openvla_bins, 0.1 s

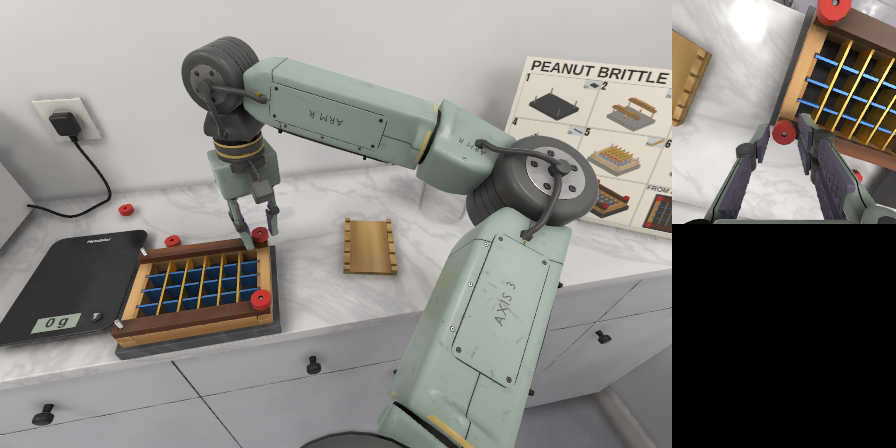R -130 9 529, 0 74 68, -87 34 -37, 34. Base. Head 9 43. Camera 449, 0 -73 -68

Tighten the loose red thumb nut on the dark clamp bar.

128 128 128 128 127 127 0 128 128 128 128 128
